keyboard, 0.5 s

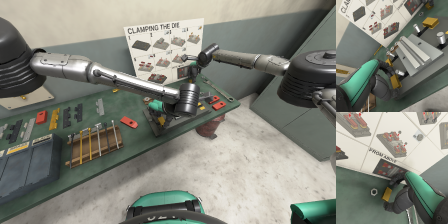R 152 395 602, 0 100 0, -11 0 99, 52, tips 15 13 124, 24 80 125, 6 80 125, -10 40 66, -21 39 60. L -20 371 273, -17 98 -6, 46 2 -89, 38, tips 15 -18 124, 24 -71 125, 7 -71 125, -10 -43 56, -22 -42 51. Base. Camera 426, 1 76 65, 100 -1 0

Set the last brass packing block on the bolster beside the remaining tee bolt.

R> a1 f14 x16 thumb 0 6 0 index 0 -8 0 middle 0 -8 0 L> a27 r35 w4 e9 l2 z15 thumb 0 7 0 index 0 -10 0 middle 0 -9 0 ring 0 2 6 little 0 1 4
